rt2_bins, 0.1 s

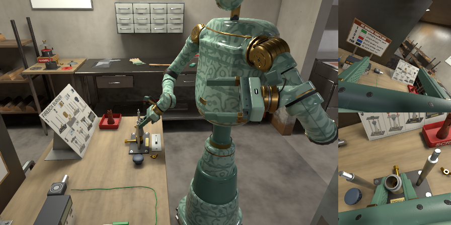R 420 -180 126, 69 -24 -68, -33 -94 0, 28. L 389 413 527, 83 -56 -7, -50 -78 37, 110. Base. Camera 691 843 757, -35 -81 -47, -92 40 1

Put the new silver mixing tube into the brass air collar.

0 127 128 124 127 127 128 212 128 128 128 128 128 128 0 128 128 128
